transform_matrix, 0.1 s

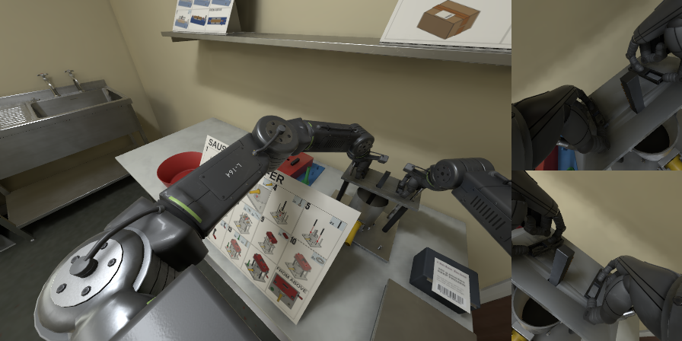R 735 -50 197, -2 18 -98, 100 9 0, 20, tips 13 18 92, 14 64 93, 6 38 52, -8 36 47, -18 35 43. L 733 69 195, -4 -19 -98, -100 10 2, 20, tips 14 -19 91, 13 -65 93, 5 -38 53, -8 -36 47, -18 -35 43. Base. Head 41 40. Camera 121 56 629, 58 49 -65, 65 -76 0
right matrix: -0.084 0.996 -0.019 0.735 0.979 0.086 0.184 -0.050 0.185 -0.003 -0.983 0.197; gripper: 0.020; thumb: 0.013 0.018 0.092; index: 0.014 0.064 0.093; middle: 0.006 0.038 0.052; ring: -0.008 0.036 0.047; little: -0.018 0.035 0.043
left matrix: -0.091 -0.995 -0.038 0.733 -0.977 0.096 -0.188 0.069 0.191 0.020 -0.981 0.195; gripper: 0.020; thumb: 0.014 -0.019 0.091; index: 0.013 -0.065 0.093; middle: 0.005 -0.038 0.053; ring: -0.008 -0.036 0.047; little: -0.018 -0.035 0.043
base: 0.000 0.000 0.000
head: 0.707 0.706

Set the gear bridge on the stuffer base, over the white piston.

right matrix: -0.088 0.996 -0.019 0.735 0.979 0.090 0.182 -0.051 0.183 -0.002 -0.983 0.192; gripper: 0.005; thumb: 0.014 0.043 0.076; index: 0.019 0.034 0.076
left matrix: -0.095 -0.995 -0.035 0.733 -0.977 0.099 -0.187 0.070 0.189 0.016 -0.982 0.190; gripper: 0.005; thumb: 0.014 -0.044 0.076; index: 0.019 -0.036 0.077
head: 0.705 0.706
